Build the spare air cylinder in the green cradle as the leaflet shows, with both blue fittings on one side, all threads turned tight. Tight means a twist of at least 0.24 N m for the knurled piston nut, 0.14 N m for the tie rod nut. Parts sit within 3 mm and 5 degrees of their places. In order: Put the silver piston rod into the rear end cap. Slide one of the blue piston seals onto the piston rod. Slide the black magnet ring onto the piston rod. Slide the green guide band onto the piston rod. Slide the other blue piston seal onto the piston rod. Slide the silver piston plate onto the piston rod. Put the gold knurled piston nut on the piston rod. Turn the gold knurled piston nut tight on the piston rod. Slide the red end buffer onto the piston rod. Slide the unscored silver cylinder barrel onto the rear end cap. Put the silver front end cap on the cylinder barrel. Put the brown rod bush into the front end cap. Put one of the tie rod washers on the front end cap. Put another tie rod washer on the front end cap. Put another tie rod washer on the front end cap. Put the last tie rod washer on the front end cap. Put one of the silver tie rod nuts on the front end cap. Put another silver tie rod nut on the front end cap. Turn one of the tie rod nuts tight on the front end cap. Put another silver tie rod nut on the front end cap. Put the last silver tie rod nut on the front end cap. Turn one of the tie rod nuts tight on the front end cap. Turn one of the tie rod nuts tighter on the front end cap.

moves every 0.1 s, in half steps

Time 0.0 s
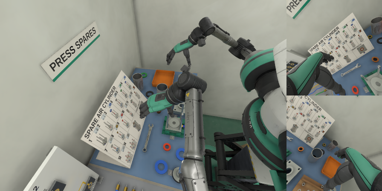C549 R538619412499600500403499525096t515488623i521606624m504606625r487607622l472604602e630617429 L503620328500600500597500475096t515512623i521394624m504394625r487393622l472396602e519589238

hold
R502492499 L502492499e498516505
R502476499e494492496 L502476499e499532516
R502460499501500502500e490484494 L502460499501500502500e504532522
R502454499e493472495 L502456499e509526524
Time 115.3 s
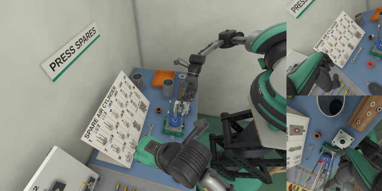C549 R536645365455524414511597522072t515488623i515605624m506544574r490540566l479539559e620614454 L496618286500600499576500435017t518475611i516429615m506457574r490460566l479461559e574593215

Lt501530516i498468514
Lt498532509i500473506
Lt498522501
Lt498511498i501493498
Lt499504499
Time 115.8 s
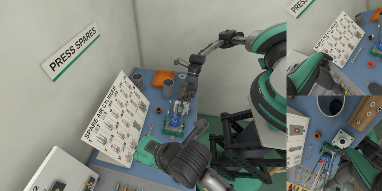C549 R536645365455524414511597522072t515488623i515605624m506544574r490540566l479539559e620614454 L496618286500600499576500435070t516511623i515396624m506457574r490460566l479461559e574593215

hold
Li500499500
hold
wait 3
R503492514507494501500t501508501i500490501 L503500510502492490500t500496501i500510502
R506486535516488501500t501514501i500485501 L508504521505482479500t500490502i500516502
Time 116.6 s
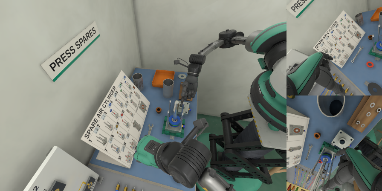C549 R536645365456525414511597522071t515489623i515605624m506544574r490540566l479539559e620613454 L496619286501600500576499436071t515512623i515395624m506457574r490460566l479461559e573593216

R510496564532480502500t500514499i500485496 L512506532508472467500t500488501i500516501
R515510589544472503500t500511494i500487488 L513510540509464455500t500487500i500512500
R517514601549468504500t500511488i501487484 L515510544509460451500t500490500i500511500
R518516603551466504500t500511485i501489488 L515512544509458451500t500489500i500512500e454514538
R520516602553464503500t500510488i501490494 L517512543509458451500t500488500i500512500e466510530
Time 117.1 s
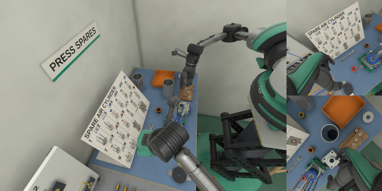C549 R542647390477558422498580560033t516513613i516577609m506544574r490540566l479539559e625605458 L502621297539591515588468464039t515493625i515420626m506457574r490460566l479461559e561599225

R520516602554464504500t501512493i501491498 L519512542509458451500t500490500i500512500
R520518602554466505500i500495500 L520514544511458450500t500490500i500505500
R519520600554466505500t501504499i501497500 L520512544512458452500t500491500i500506500
R520524598554466504500i500498500 L521514541511458450500t500490500
R521526595552466505500 L522514540511458450500t500499499i500506499
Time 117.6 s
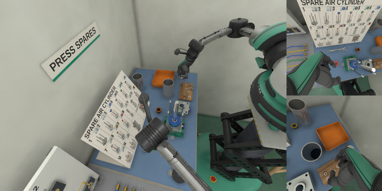C549 R548654419496589454471543586018t517523606i517568608m506544574r490540566l479539559e633600460 L508624310564563544572431492017t515477625i515432626m506457574r490460566l479461559e555603232

R519528596552466505500t500503500 L523516542511458450500t500493498i501510497m500500498r500499498l500500498
R521532595551466504500t500501500i501498500 L523514542509458451500t500499500i500501500m500500501r500499500l500500501
R519536596547470504500t500501500i500500501 L523514542509460451500t500494499i500503499m500500499l500500499
R518542594538476504500t500501500i500499500 L525514541512460452500t501489498i501508498m500500497r500500498l500499498
R514550591523486502500i499501500 L525516541512458452500t499500501i499496501m500500501r500500501l500500501
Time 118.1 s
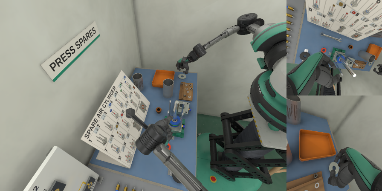C549 R554664447501600496445504584015t517525606i517567608m506544574r490540566l479539559e645596460 L515626323562526574533406506006t516469623i516441624m506457572r490459565l479461558e556609233

R512554583510494502500 L523514538509460455500l500500501
R508550561i500501500 L520510530507470465500m500500502
R504540534 L515506521505480475500t500502500
R503522514 L507502510503490487500
hold
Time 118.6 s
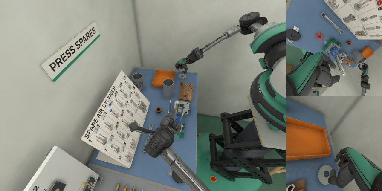C549 R556675461500600500443500582015t517526606i517568608m506544574r490540566l479539559e648595460 L519628331546506588503400505012t515473624i515434626m506457574r490459566l478461559e559612231

L499498498500500500500
L500500500
R500502500
R500516500
R502528499
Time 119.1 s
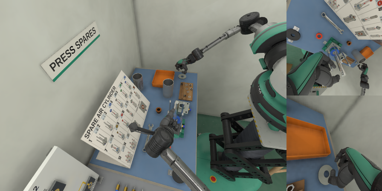C549 R556676461500600500443500582015t517526606i517568608m506544574r490540566l479539559e647595459 L519628331546506589503400505012t515473624i515434626m506457574r490459566l478461559e559612231

R504534498
R504534498
R502530499
R500524500
R500514500
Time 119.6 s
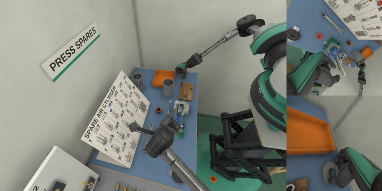C549 R556684461500600500443500582015t517526606i517568608m506544574r490540566l479539559e645598459 L519628331546506589503400505012t515473624i515434626m506457574r490459566l478461559e559612231

hold
hold
hold
Rt501504502i500495500
Rt501504501
Rt501504501i501495500
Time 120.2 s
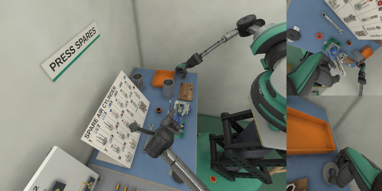C549 R556684460500600500443500582011t517528606i518564608m506544574r490540566l479539559e645599459 L519628331546506589503400505012t515473624i515434626m506457574r490459566l478461559e559612231

Ri501495500
Rt501499501i501495500
Ri500499499
Rt500501499i500498498r500501499l500500499
Rt500504499i500497498m500500497r500500497l500500497
hold
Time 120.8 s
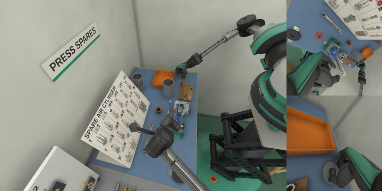C549 R556684461500600500443500582008t517529606i518561607m506544573r490540565l479539558e645599459 L519628331546506588503400505012t515473624i515434626m506457574r490459566l478461559e559612231

Rt501504499i501496499m500500497r500500497l501500497
R501502502i501495498m500500497r500500497 L494498492
R501494502t500503498m500500497r500500497l501501498 L486498476
R501484502t499503498m500500497r500500497l500500498 L478498455
R500474500 L469498433e510482484
